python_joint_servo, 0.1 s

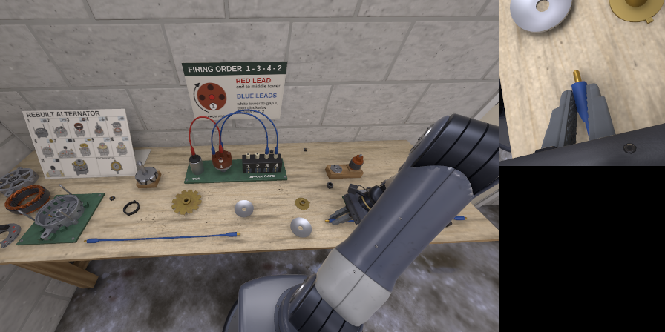R joints 48 43 96 25 70 29, 349 -184 22, 1 58 -81, 100 -2 0, 13. Torso joints 436. Base. Head -2 46. Camera 21 149 663, 69 -3 -72, -4 -100 0
arm.servo_j([0.831, 0.755, 1.673, 0.439, 1.227, 0.500])
arm.gripper.move(0.013)
torso.move(0.436)
base.move(0.000, 0.000, 0.000)
head.move(-0.039, 0.802)

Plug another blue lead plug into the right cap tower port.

arm.servo_j([0.791, 0.687, 1.677, 0.389, 1.245, 0.573])
arm.gripper.move(0.000)
